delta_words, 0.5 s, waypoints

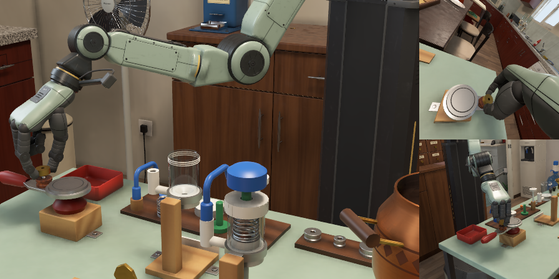R -325 444 1123, 0 100 0, -80 0 -61, 8, tips 13 38 148, 23 77 150, 8 53 84, -14 50 74. Camera 563, 0 33 95, 100 0 0

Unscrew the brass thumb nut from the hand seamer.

R away 1 tipaway 0 close 8t500521496i504481495m500500500
